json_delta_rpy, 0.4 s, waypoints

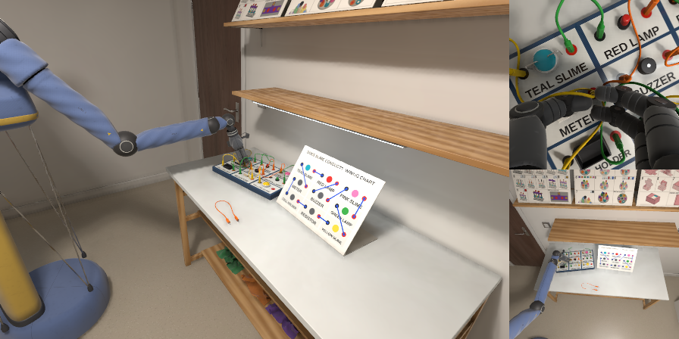R 910 -701 60, 24 -21 -95, -64 -77 0, 0, tips 0 -14 159, 15 10 158, -15 6 158. Base. Camera -237 -1594 691, 74 52 -42, 58 -81 1

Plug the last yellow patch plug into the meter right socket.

{"arm": {"position": {"x": -4.4, "y": 0.8, "z": -10.7}, "rotation": {"roll": 2.2, "pitch": 2.4, "yaw": 0.0}, "thumb": {"thumb_x": 0.0, "thumb_y": 5.5, "thumb_z": -3.7}, "index": {"index_x": 0.0, "index_y": -3.8, "index_z": -0.6}, "middle": {"middle_x": 0.0, "middle_y": -0.4, "middle_z": -0.3}}}
